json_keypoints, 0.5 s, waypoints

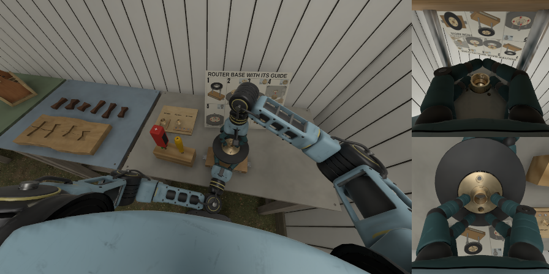R 431 -41 169, 0 0 -100, -1 100 0, 31, tips 18 -23 131, 19 24 131, -19 15 129, -19 -16 129. L 408 -40 111, 97 -21 11, 21 98 0, 0, tips 18 10 127, 19 -4 125, -19 -24 131, -19 23 131. Base. Head 10 57. Camera 122 12 652, 53 10 -84, 17 -98 0
{"right": {"points": [430.9, -40.6, 289.2, 431.0, -66.3, 169.2, 430.3, -15.2, 169.2], "thumb": [18.4, -23.4, 131.4], "index": [18.6, 23.9, 131.4], "middle": [-18.6, 15.5, 129.1], "ring": [-18.6, -16.3, 129.1]}, "left": {"points": [291.6, -14.7, 97.8, 410.3, -30.1, 110.6, 406.1, -49.6, 110.5], "thumb": [18.4, 10.2, 126.7], "index": [18.6, -4.3, 125.0], "middle": [-18.6, -23.7, 131.1], "ring": [-18.6, 23.4, 130.8]}, "base": [0.0, 0.0, 0.000], "head": [0.176, 0.996]}

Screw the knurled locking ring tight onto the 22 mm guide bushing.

{"right": {"points": [428.8, -33.3, 290.4, 438.3, -57.0, 170.5, 418.5, -10.2, 170.4], "thumb": [18.0, -23.3, 131.3], "index": [18.6, 23.3, 131.4], "middle": [-18.6, 22.5, 131.1], "ring": [-18.6, -22.4, 131.0]}, "left": {"points": [291.6, -15.0, 98.4, 410.3, -30.4, 111.1, 406.1, -49.9, 111.0], "thumb": [18.4, 9.5, 126.4], "index": [18.6, -2.8, 124.0], "middle": [-18.6, -2.1, 123.3], "ring": [-18.6, 1.4, 122.7]}, "head": [0.174, 0.995]}
